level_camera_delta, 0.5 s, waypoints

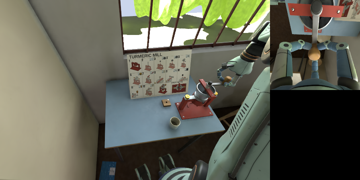R 470 448 423, -7 100 -1, 34 4 94, 16, tips 0 -18 132, 13 7 132, -13 7 132. Base. Camera 676, 0 77 64, 100 0 0

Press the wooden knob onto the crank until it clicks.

R500502500500500500486t500500499i499499499m501499499 B500500500
